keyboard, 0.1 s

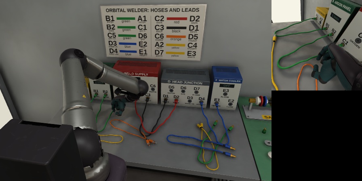R -146 722 940, -35 91 -21, -52 0 86, 7, tips 17 31 107, 18 63 108, 7 43 74, -10 40 66, -21 39 60. Base. Camera 761, -3 53 85, 100 5 0

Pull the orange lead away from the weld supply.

> a5 f8 s2
